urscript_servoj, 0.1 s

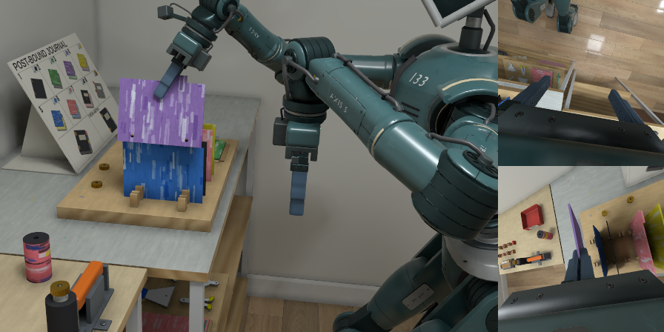R joints 87 0 -52 67 -128 95 56, 608 44 269, 49 24 -84, 2 -97 -26, 2. L joints 103 77 -78 127 109 -107 54, 320 306 201, -1 -2 -100, 0 100 -2, 110. Torso joints 354. Base. Camera 315 1182 586, 9 -92 -37, -99 -12 5
servoj([1.5208, 0.0054, -0.9044, 1.1639, -2.2298, 1.6523, 0.9795]) # right
rq_move(250) # right
servoj([1.7916, 1.3390, -1.3558, 2.2183, 1.8982, -1.8658, 0.9360]) # left
rq_move(0) # left
set_torso([0.354])
set_base([0.000, 0.000, 0.0000])

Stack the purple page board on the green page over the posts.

servoj([1.4635, 0.1472, -0.7913, 1.2918, -2.1472, 1.6247, 0.9808]) # right
rq_move(255) # right
servoj([1.7921, 1.3367, -1.3558, 2.2176, 1.8986, -1.8666, 0.9378]) # left
